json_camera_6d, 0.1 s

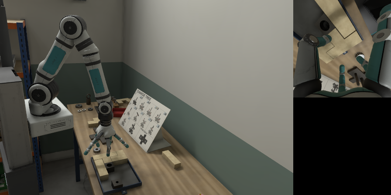R -226 280 1228, -7 93 35, -38 -35 86, 93, tips 0 -56 147, 112 -37 130, 32 44 147, -32 44 147, -112 -37 130. Base. Camera 797, 7 -93 -35
{"arm": {"position": [-0.226, 0.280, 1.228], "rotation": [-0.921, 0.078, -0.381, -0.383, -0.347, 0.856], "gripper": 0.093, "thumb": [0.000, -0.056, 0.147], "index": [0.112, -0.037, 0.130], "middle": [0.032, 0.044, 0.147], "ring": [-0.032, 0.044, 0.147], "little": [-0.112, -0.037, 0.130]}, "base": [0.000, 0.000, 0.000]}

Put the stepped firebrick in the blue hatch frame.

{"arm": {"position": [-0.229, 0.222, 1.242], "rotation": [-0.974, 0.015, -0.227, -0.217, -0.363, 0.906], "gripper": 0.074, "thumb": [0.000, -0.045, 0.147], "index": [0.112, -0.037, 0.129], "middle": [0.026, 0.036, 0.147], "ring": [-0.026, 0.036, 0.147], "little": [-0.112, -0.037, 0.129]}, "base": [0.000, 0.000, 0.000]}
